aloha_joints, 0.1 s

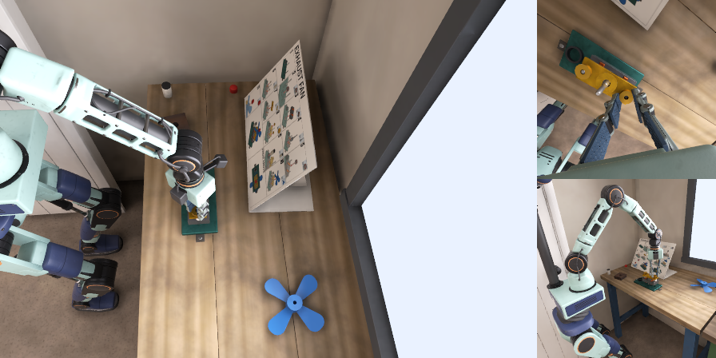R joints 27 33 16 103 -12 46 128, 504 -124 114, 0 0 -100, 73 -68 0, 26. Torso joints 354. Base. Camera 568 -545 1058, 12 46 -88, 99 -11 8
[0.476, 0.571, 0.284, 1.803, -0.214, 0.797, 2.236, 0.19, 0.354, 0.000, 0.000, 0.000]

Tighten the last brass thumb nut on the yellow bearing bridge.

[0.375, 0.562, 0.155, 1.799, -0.117, 0.790, 2.622, 0.17, 0.354, 0.000, 0.000, 0.000]
